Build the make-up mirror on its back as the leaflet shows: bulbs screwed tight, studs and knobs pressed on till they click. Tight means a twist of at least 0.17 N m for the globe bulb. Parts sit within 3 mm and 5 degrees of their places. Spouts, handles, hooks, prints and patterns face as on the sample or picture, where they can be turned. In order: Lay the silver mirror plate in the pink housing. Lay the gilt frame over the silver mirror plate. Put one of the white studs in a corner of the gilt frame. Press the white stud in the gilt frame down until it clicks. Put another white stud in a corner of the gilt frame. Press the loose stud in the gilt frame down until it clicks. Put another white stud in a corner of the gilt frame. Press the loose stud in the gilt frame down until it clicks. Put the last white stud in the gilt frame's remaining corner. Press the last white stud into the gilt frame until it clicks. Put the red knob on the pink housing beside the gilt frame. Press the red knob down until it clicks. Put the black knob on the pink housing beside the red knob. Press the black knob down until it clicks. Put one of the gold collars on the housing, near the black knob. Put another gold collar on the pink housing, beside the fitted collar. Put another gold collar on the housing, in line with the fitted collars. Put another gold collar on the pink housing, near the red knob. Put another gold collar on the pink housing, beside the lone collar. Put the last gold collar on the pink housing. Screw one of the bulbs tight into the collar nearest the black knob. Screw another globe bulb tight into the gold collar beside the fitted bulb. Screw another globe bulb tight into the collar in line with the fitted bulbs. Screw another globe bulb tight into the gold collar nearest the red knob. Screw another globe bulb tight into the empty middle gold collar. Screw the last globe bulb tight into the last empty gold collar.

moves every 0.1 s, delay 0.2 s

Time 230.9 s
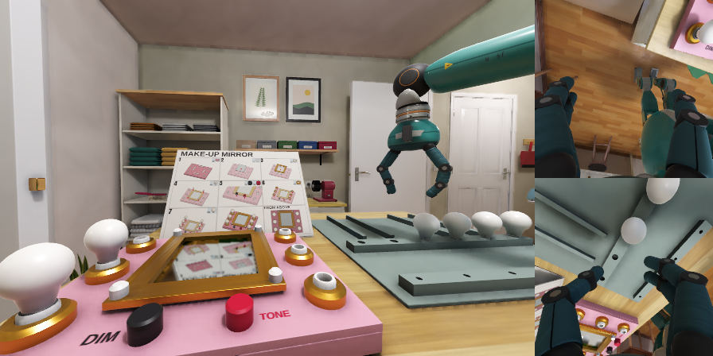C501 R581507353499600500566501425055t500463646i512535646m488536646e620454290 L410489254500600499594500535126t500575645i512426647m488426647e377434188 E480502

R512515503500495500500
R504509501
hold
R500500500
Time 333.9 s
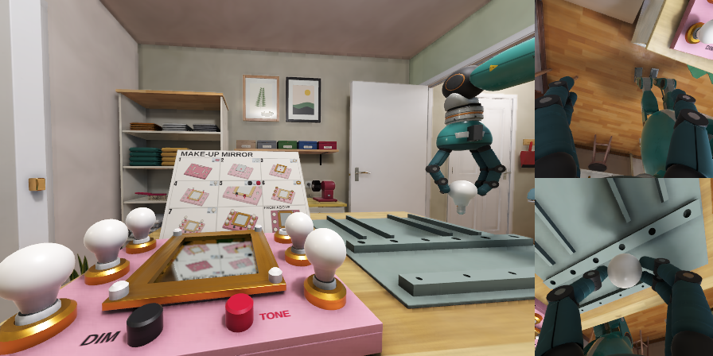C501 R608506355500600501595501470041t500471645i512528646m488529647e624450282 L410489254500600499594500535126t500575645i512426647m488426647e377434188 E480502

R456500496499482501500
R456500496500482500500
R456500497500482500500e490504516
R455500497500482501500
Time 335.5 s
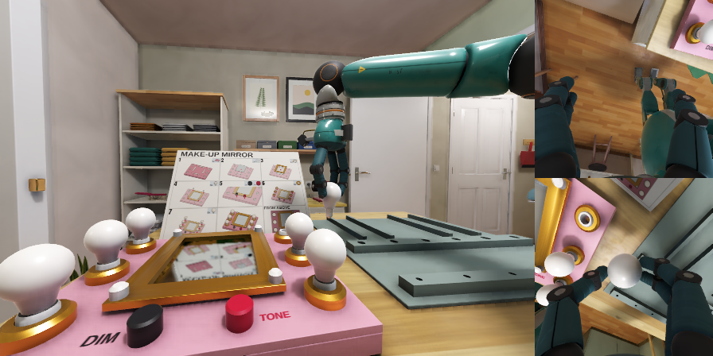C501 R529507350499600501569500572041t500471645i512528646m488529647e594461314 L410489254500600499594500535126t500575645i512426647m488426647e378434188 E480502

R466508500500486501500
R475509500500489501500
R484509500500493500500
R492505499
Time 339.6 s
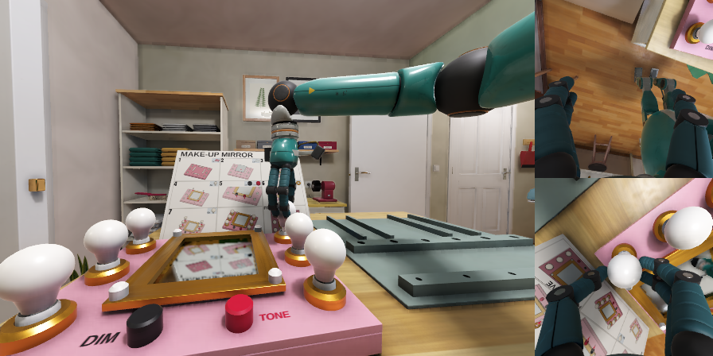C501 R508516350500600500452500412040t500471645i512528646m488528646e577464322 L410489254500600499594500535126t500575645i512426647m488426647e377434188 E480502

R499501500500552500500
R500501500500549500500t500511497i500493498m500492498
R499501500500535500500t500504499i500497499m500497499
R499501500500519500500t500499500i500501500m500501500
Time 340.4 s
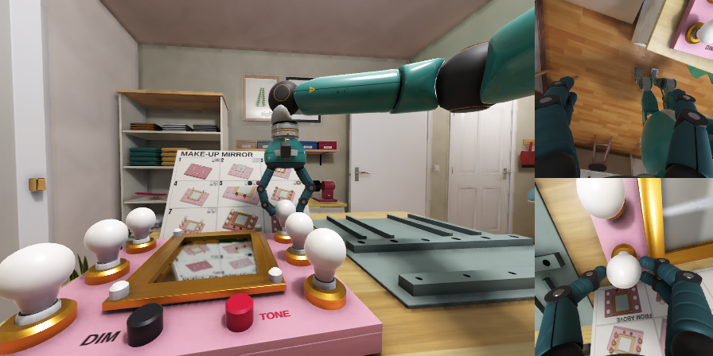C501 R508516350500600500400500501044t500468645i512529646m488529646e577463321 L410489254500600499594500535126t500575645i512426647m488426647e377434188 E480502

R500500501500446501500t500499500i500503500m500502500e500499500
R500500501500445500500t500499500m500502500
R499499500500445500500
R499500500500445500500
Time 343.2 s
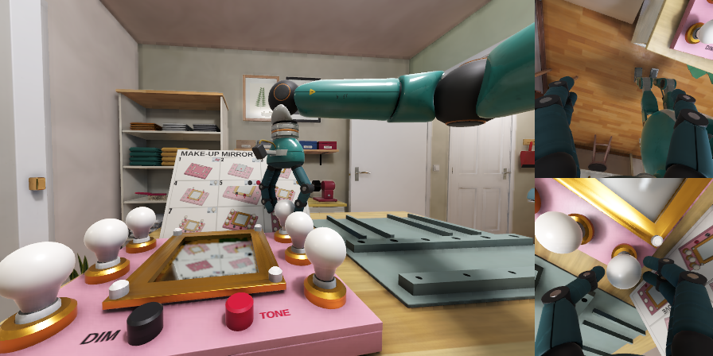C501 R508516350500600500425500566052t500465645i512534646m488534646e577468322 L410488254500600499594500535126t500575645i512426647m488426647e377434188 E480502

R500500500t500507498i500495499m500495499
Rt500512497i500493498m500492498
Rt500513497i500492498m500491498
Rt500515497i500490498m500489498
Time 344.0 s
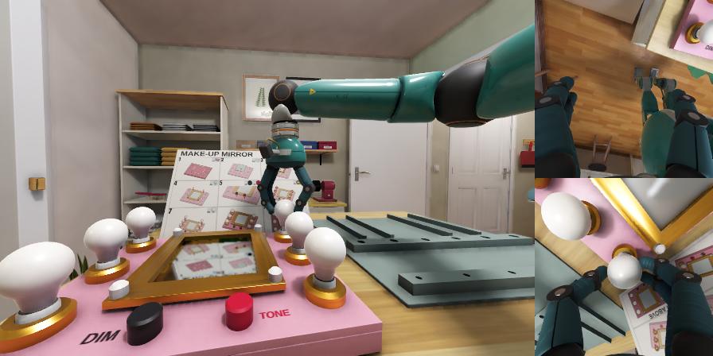C501 R508516349500600500418500557040t500471645i512528646m488529646e577468322 L410488254500600499594500535126t500575645i512426647m488426647e377434188 E480502

R499501500500553500500
R500501500500554500500
R500500500500555500500
R500500500500555499500
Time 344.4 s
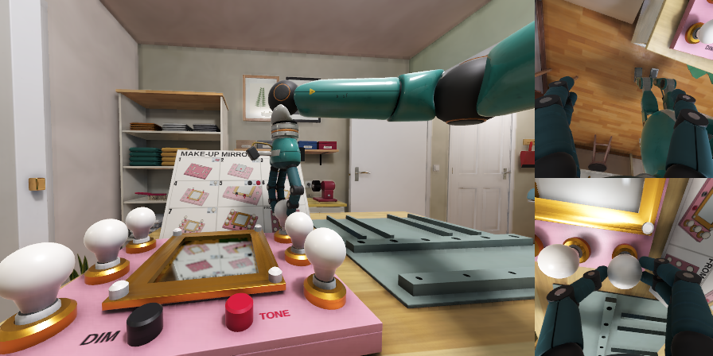C501 R507516349500600500476500597040t500471645i512528646m488529646e577468322 L410488254500600499594500535126t500575645i512426647m488426647e377434188 E480502

R499501500500555499500
R499501500500555500500e499496500
R500500500500555500500
R500500500500554500500
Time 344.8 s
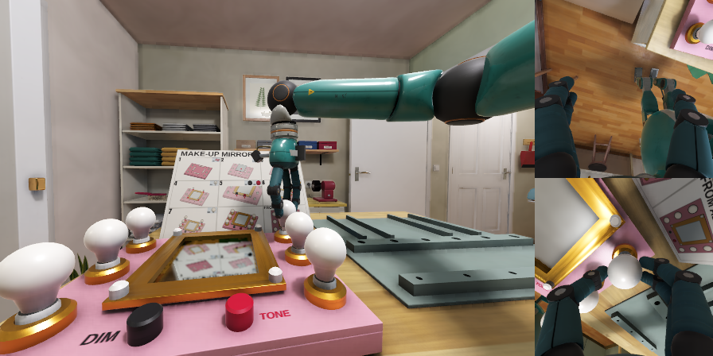C501 R507517350500600500555500583040t500471645i512528646m488529646e576467322 L410488254500600499594500535126t500575645i512426647m488426647e377434188 E480502

R500501500500554500500
R500500500500555500500
R500500500500555499500
R500501499500555499500
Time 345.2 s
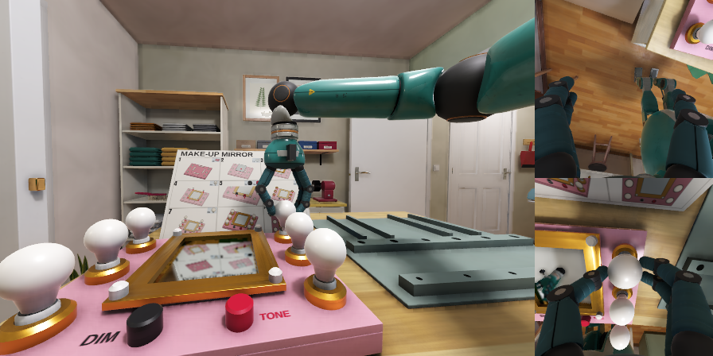C501 R507517350499600500599501517040t500471645i512528646m488529646e577466322 L410489254500600499594500535126t500575645i512426647m488426647e377434188 E480502

R500501499500555500500
R500500499500554500500e500496500
R499500499500554499500
R499501499500555499500
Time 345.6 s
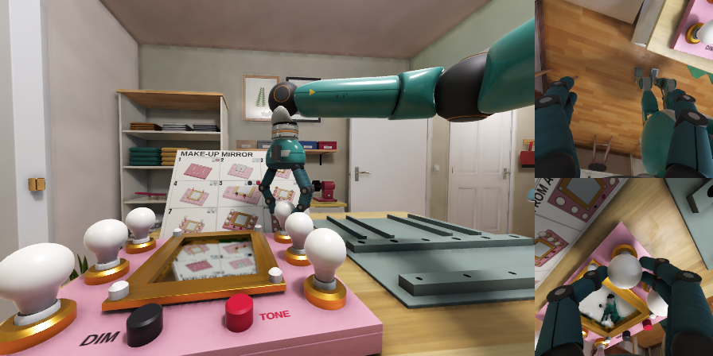C501 R508517350499600500579500439040t500471645i512528646m488529646e577466322 L410489254500600499594500535126t500575645i512426647m488426647e377434188 E480502

R499500499500555500500
R499500499500554500500
R499501499500554500500
R499501499500555500500
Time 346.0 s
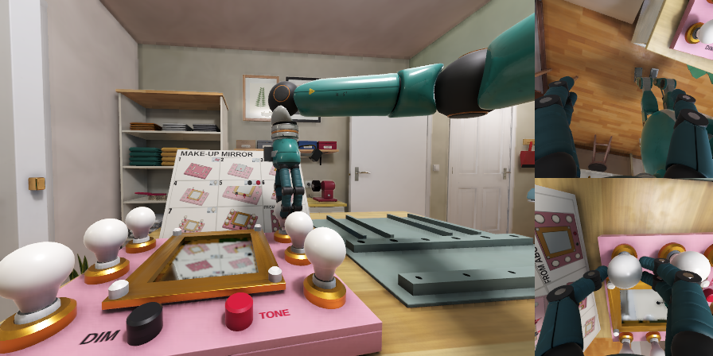C501 R508517350500600500509500400040t500471645i512528646m488529646e577465322 L410488254500600499594500535126t500575645i512426647m488426647e377434188 E480502

R499500499500555500500e501495499
R499500500500555500500
R499501500500555500500
R499501500500554500500
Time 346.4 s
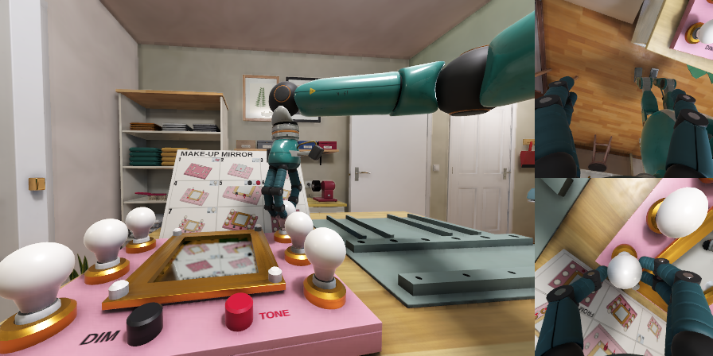C501 R508517350500600500433500426040t500471645i512528646m488529646e577464322 L410488254500600499594500535126t500575645i512426647m488426647e377434188 E480502

R499500500500551500500t500510497i500492498m500491498
R499500500500538500500t500504499i500497499m500497499
R499500500500520500500t500499500i500501500m500501500
R499500500500501500500t500498500i500503500m500503500
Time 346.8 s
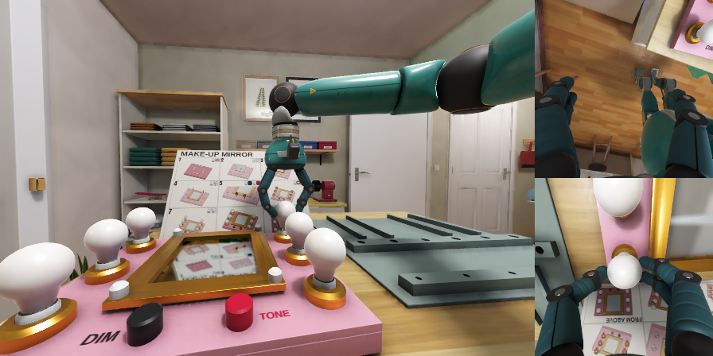C501 R508517350499600500400499493041t500471645i512528646m488529646e577463322 L410489254500600499594500535126t500575645i512426647m488426647e377434188 E480502

R500500501500485500500t500497500i500504500m500504500
R500501501500466500500t500497500i500505500m500504500
R500501501500452500500
R500500500500446500500t500498500e500499500
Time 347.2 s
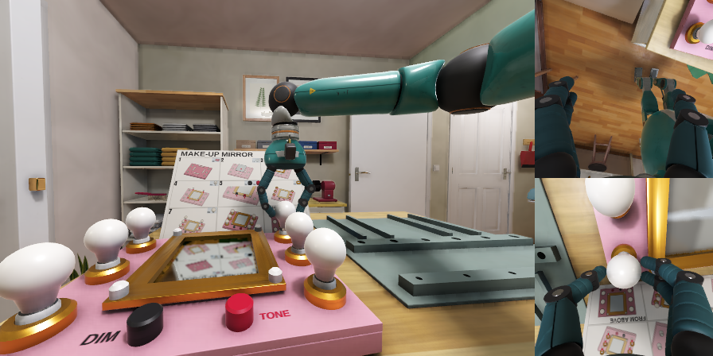C501 R508517350500600500401500486047t500467645i512531646m488532646e577463322 L410488254500600499594500535126t500575645i512426647m488426647e377434188 E480502

R500499500500445500500m500501500
R500499500500445501500
R499500500500445501500
R500501501500445500500
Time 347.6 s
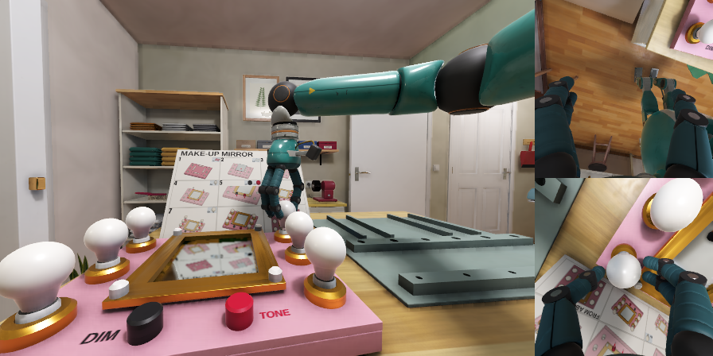C501 R508517350500600500441500419051t500465645i512534646m488533646e577463322 L410488254500600499594500535126t500575645i512426647m488426647e377434188 E480502

R500501500500445500500
R499500500500445500500
R499499500500445500500
R499500500500445500500e499499500
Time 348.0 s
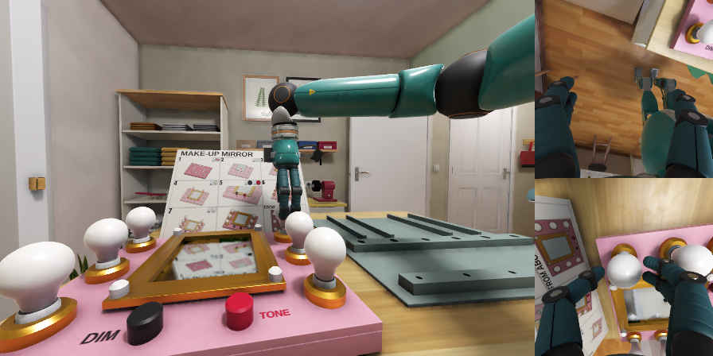C501 R508517350500600500520500402052t500465645i512534646m488534646e577465322 L410488254500600499594500535126t500575645i512426647m488426647e377434188 E480502

R500501499500445500500
R500500499500444500500
R500500500499444500500
R500500500499445500500
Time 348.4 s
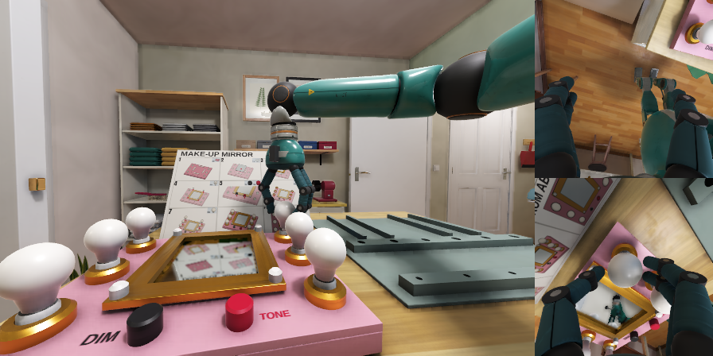C501 R507517350500600500586500448052t500465645i512534646m488534646e576465322 L410488254500600499594500535126t500575645i512426647m488426647e377434188 E480502

R500500499500445501500
R500500499500445501500
R500500500500445500500
R500500500500445500500
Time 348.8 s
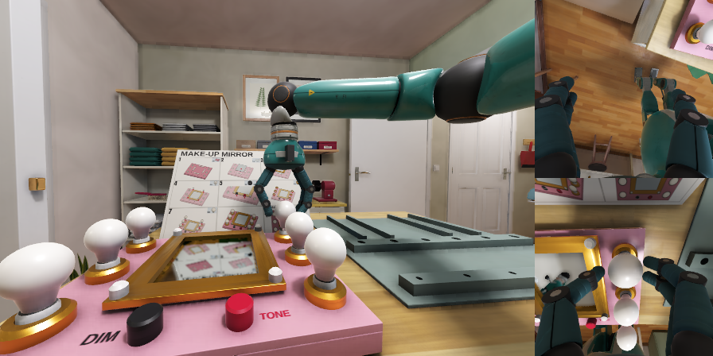C501 R507517349500600500596501529052t500465645i512534646m488534646e576467322 L410488254500600499594500535126t500575645i512426647m488426647e377434188 E480502

R500500500500445500500e500499500
R501500500499445500500
R500500500499445501500
R500500500500445501500
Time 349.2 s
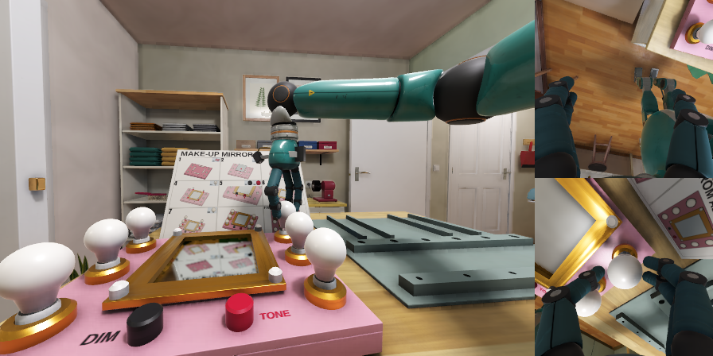C501 R507517349500600500544500590052t500465645i512534646m488534646e576467322 L410488254500600499594500535126t500575645i512426647m488426647e377434188 E480502

R501500500500445500500
R501500500500445500500
R500500500500446500500
R500500500500451500500e500498500
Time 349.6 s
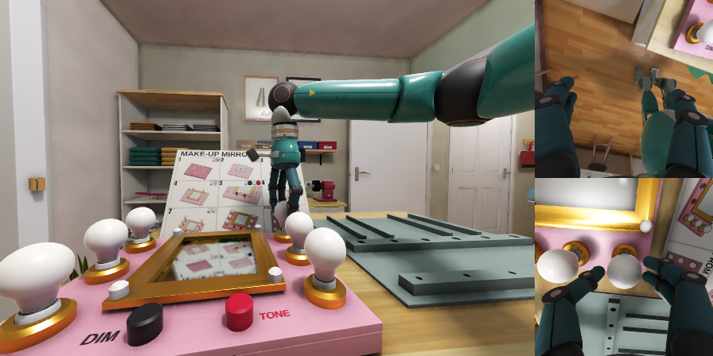C501 R508517349500600500463500593052t500465645i512534646m488534646e577468322 L410488254500600499594500535126t500575645i512426647m488426647e377434188 E480502

R500500500500460500500t500504500i500496500m500496500
R500500500500478500500t500511500i500489500m500489500
R500500500500496500500t500503500i500498500m500498500
Rt500507498i500495499m500495499
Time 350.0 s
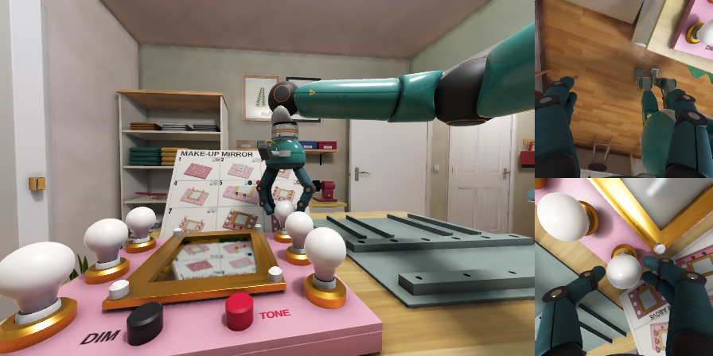C501 R508517350500600500414500551048t500467645i512532646m488532646e577468322 L410488254500600499594500535126t500575645i512426647m488426647e377434188 E480502

Rt500512496i500493498m500492498
Rt500514496i500492498m500491498
Rt500515497i500490498m500489498
R500500500500503500500
R500500500500519500500
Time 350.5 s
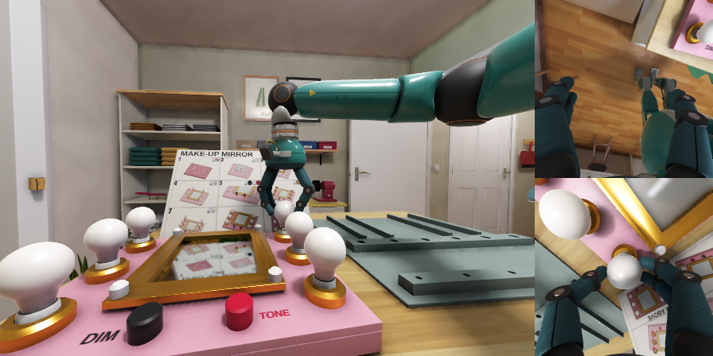C501 R508517349500600500414500552041t500470645i512528646m488529646e577468322 L410488254500600499594500535126t500575645i512426647m488426647e377434188 E480502

R500500500500538500500t500514496
R499500500500549500500
R499501500500553500500
R499501500500554500500
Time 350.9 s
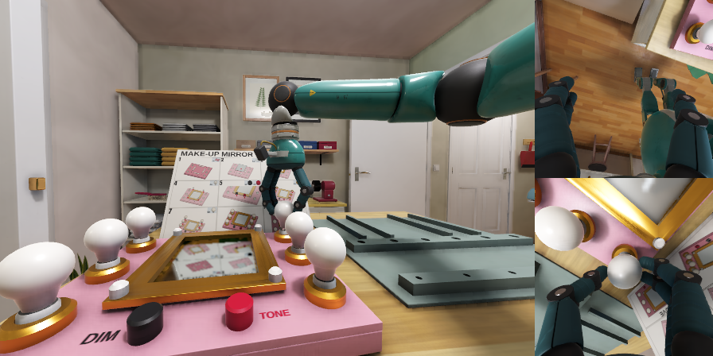C501 R508517349500600500433500574040t500471645i512528646m488529646e577468322 L410488254500600499594500535126t500575645i512426647m488426647e377434188 E480502

R500500500500554500500
R500500500500555500500e499496500
R499501500500555500500
R500501500500555500500
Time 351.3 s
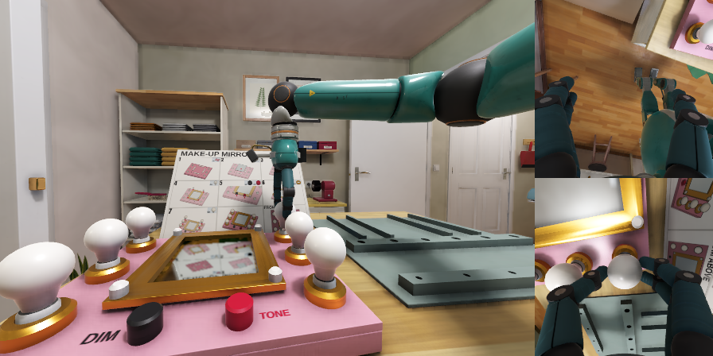C501 R507517349500600500506500600040t500471645i512528646m488529646e577468322 L410488254500600499594500535126t500575645i512426647m488426647e377434188 E480502

R500500500500555500500
R500500500500555499500
R500501500500555499500
R500501500500554500500e500496500
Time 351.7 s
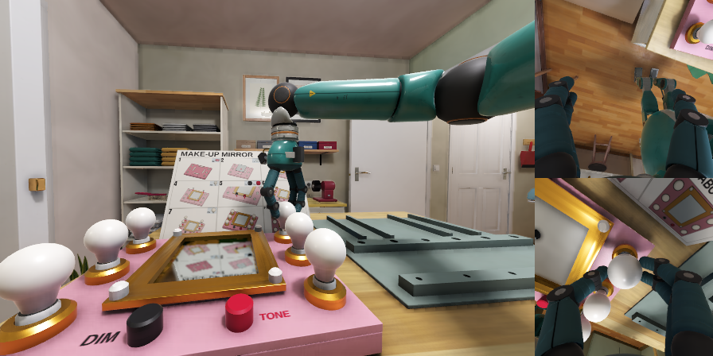C501 R507517350499600500578501563040t500471645i512528646m488529646e577467322 L410489254500600499594500535126t500575645i512426647m488426647e377434188 E480502

R500500500500554500500
R500500500500555500500
R500501499500555500500
R500501499500555499500
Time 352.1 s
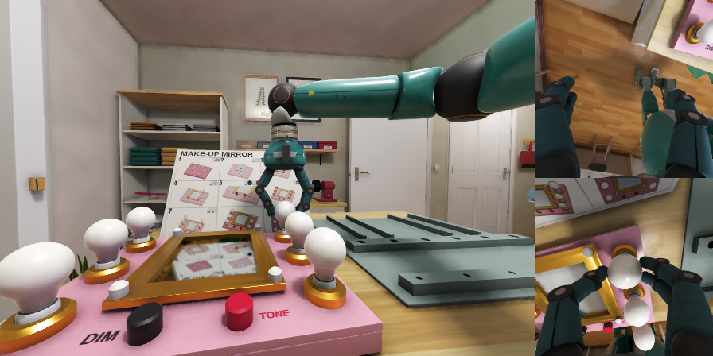C501 R507517350500600500599500486040t500471645i512528646m488529646e576466322 L410488254500600499594500535126t500575645i512426647m488426647e377434188 E480502

R500500499500555499500
R499500499500554500500
R499501499500554500500
R499501499500555500500e499497500
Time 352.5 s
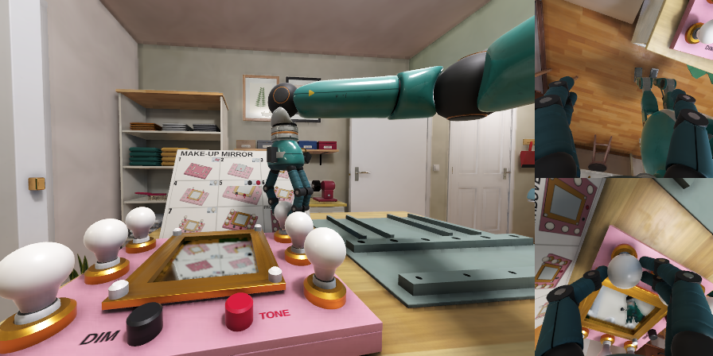C501 R508517350500600500557500418040t500471645i512528646m488529646e577466322 L410488254500600499594500535126t500575645i512426647m488426647e377434188 E480502

R499500499500555500500
R499500499500555500500
R499501499500555500500
R499501500500554500500
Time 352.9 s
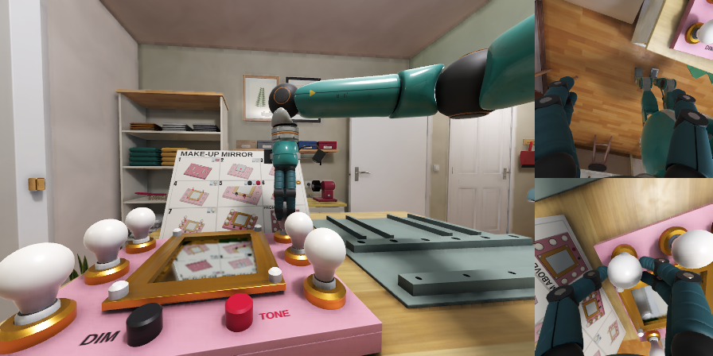C501 R508518350500600500478500402040t500471645i512528646m488529646e577465322 L410488254500600499594500535126t500575645i512426647m488426647e377434188 E480502

R499500500500554500500
R499500500500555499500e498495500
R499501500500552500500t500510497i500492498m500491498
R499501500500537500500t500503499i500497499m500497499
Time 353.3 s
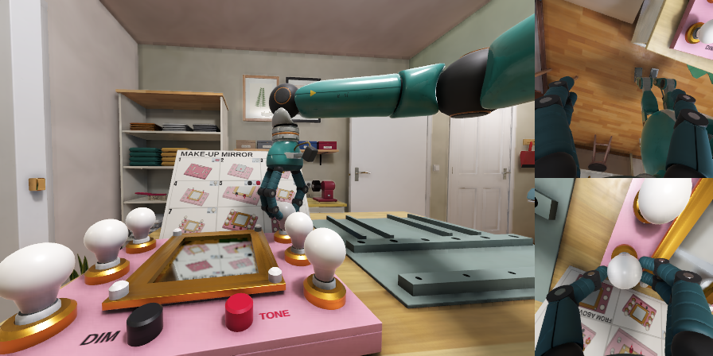C501 R508518350500600500414500449040t500471645i512528646m488529646e577465322 L410488254500600499594500535126t500575645i512426647m488426647e377434188 E480502

R499500500500520500500t500499500i500501500m500501500
R500500500500501500500t500499500i500503500m500503500
R500500500500485500500t500498500i500504500m500504500
R500500501500466500500t500497500i500505500m500505500
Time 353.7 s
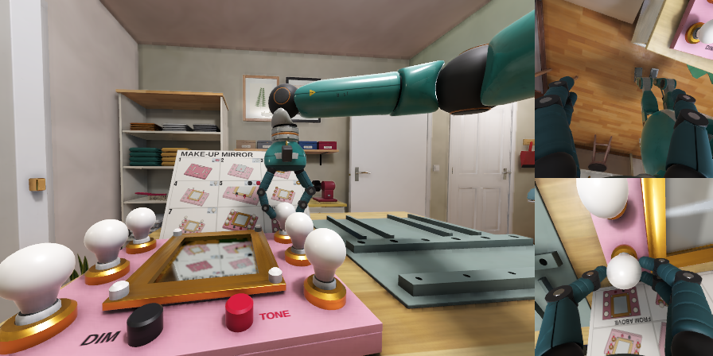C501 R508518350500600500400500503042t500469645i512528646m488529646e577464322 L410489254500600499594500535126t500575645i512426647m488426647e377434188 E480502

R500500501500452500500t500497500
R500500501500446501500
R500500500500445501500
R500500500500445500500t500499500
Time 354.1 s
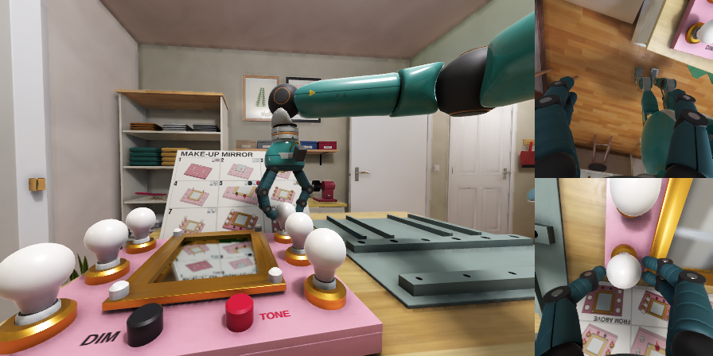C501 R508518350500600500409500459050t500466645i512533646m488533646e577464322 L410489254500600499594500535126t500575645i512426647m488426647e377434188 E480502

R499500500500445500500e499498500
R499500500500445500500
R500500500500445500500
R500501500500445500500
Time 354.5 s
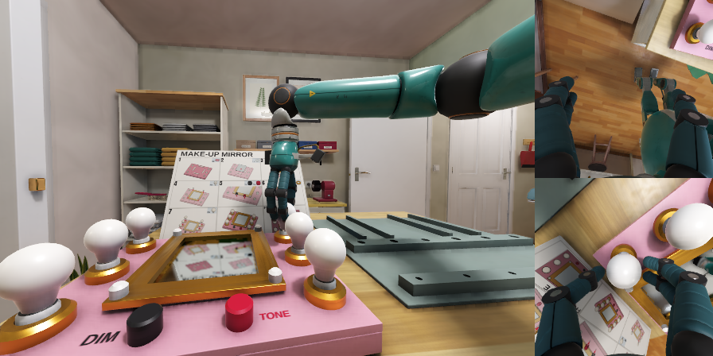C501 R508518350500600500469500405052t500465645i512533646m488534646e577465322 L410489254500600499594500535126t500575645i512426647m488426647e377434188 E480502

R499500500500445500500
R499500500500445500500
R499500500500445500500
R500500500499445500500
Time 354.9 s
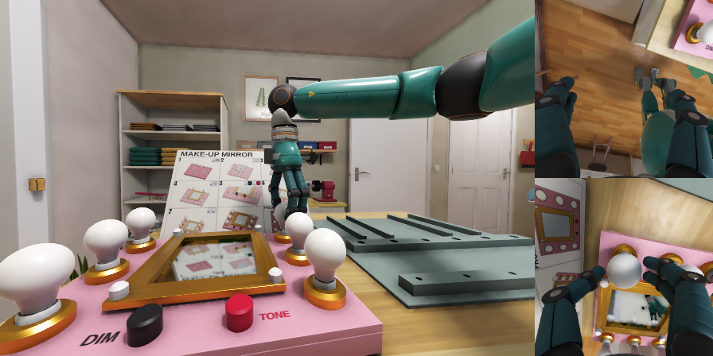C501 R507518350500600500549500413052t500465645i512533646m488534646e577466322 L410489254500600499594500535126t500575645i512426647m488426647e377434188 E480502

R500500499499445501500
R500500499500445501500
R500500500500445500500e500499500
R500500500500445500500
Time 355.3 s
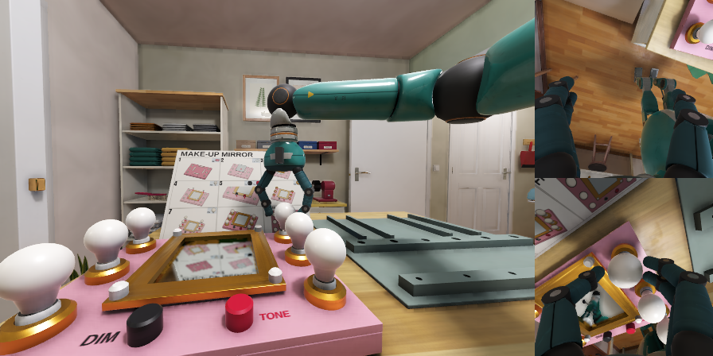C501 R507518350500600499597500477052t500465645i512533646m488534646e576467322 L410489254500600499594500535126t500575645i512426647m488426647e377434188 E480502

R500500499500445501500
R501500499500445501500
R501500500500445500500
R500500500500444500500
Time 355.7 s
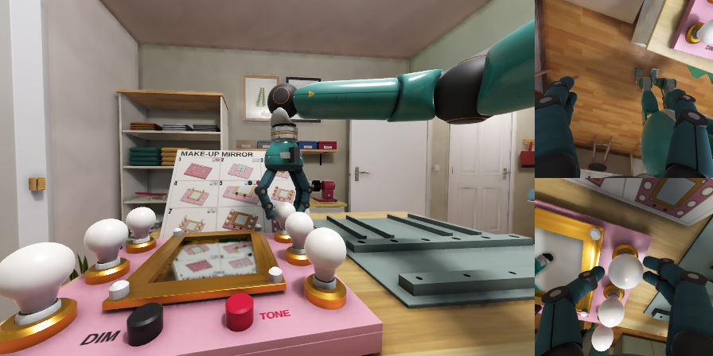C501 R507518349499600500583501556052t500465645i512533646m488534646e577467322 L410488254500600499594500535126t500575645i512426647m488426647e377434188 E480502

R500500500500444500500
R500500500500445500500
R500500500500445500500e500498500
R501500500500445500500
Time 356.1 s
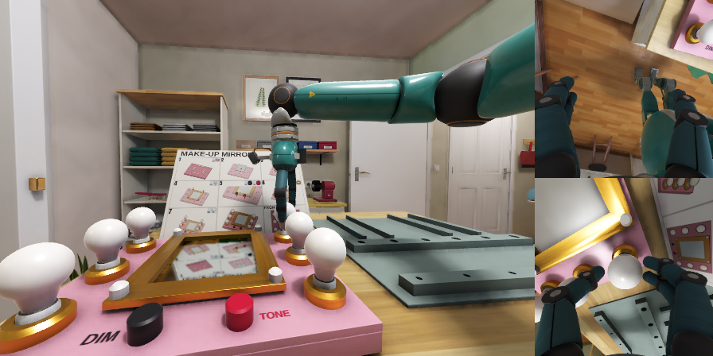C501 R508518349500600500514500599052t500465645i512533646m488534646e577468322 L410488254500600499594500535126t500575645i512426647m488426647e377434188 E480502

R501500500500446500500
R500500500499451500500
R500500501499460500500t500504500i500496500m500496500
R500500501500479500500t500511500i500490500m500489500
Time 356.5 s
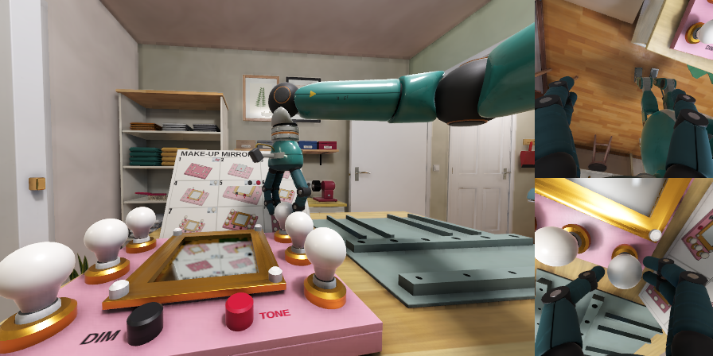C501 R508518349500600500437500578052t500465645i512533646m488534646e577468322 L410488254500600499594500535126t500575645i512426647m488426647e377434188 E480502

R500500500500496500500t500503500i500498500m500497500
Rt500499500i500499500m500498500
R500500500t500504499i500498500m500498500
Rt500511498i500493499m500493499
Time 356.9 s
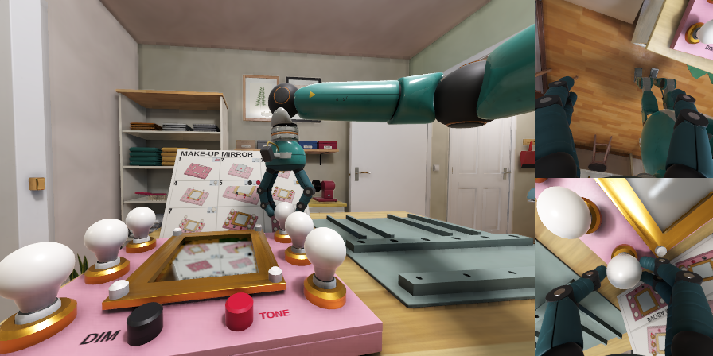C501 R508518350500600500414500551043t500469646i512529646m488529647e577469322 L410488254500600499594500535126t500575645i512426647m488426647e377434188 E480502

Rt500516496i500489498m500489497
R500500500500503500500t500515496m500489497
R500500500500517500500t500515496i500489497m500488497
R500500500500533500500
R500500500500545500500
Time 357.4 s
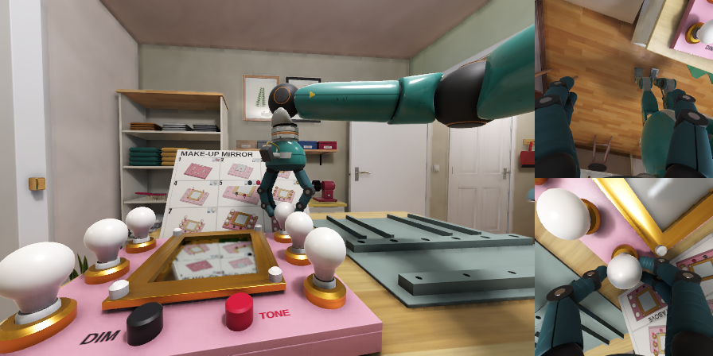C501 R508518350500600500415500553040t500471645i512528646m488528646e577469322 L410488254500600499594500535126t500575645i512426647m488426647e377434188 E480502

R499500500501551500500i500489498
R499500500501554499500e499496500
R500500500500554500500
R500500500500554500500
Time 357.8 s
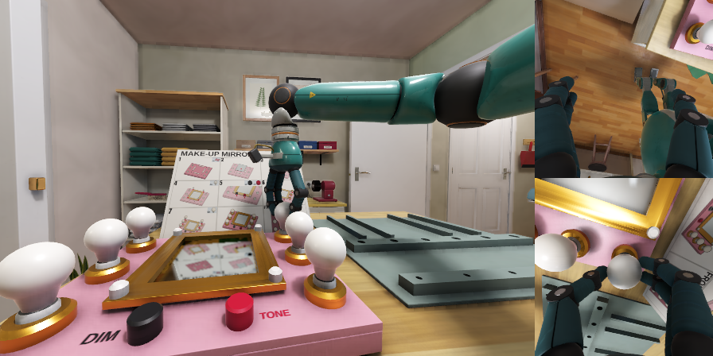C501 R508518349500600500461500592040t500471645i512527646m488528646e577469322 L410488254500600499594500535126t500575645i512426647m488426647e377434188 E480502

R499500500500555500500
R499500500500555500500
R500500500500554500500
R500500500500554499500
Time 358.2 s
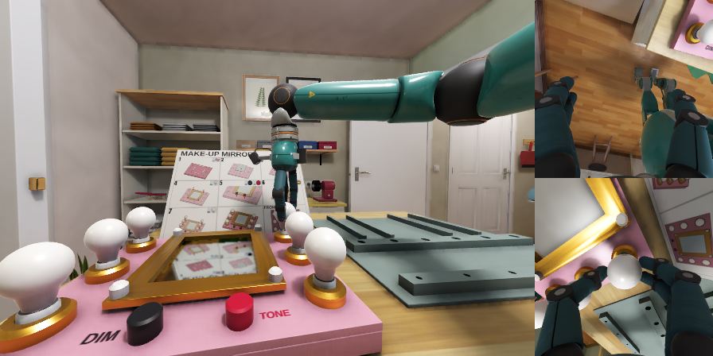C501 R508518350500600500541500591040t500471645i512528646m488528646e577468322 L410488254500600499594500535126t500575645i512426647m488426647e377434188 E480502

R499501500500555499500e499496500
R499500500500555500500
R500500499500554500500
R500501500500554499500
